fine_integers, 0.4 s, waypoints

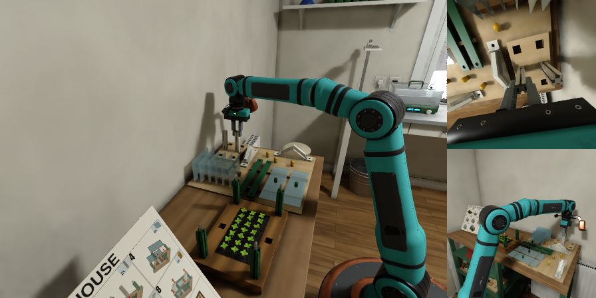R 739 -332 125, 0 1 -100, 100 -8 0, 19. Camera 423 697 620, 31 -83 -47, -94 -33 -4
73901,-33157,12539,-23073,-21270,-97,1930

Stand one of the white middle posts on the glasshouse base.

73821,-32837,20143,-23077,-21276,-101,34
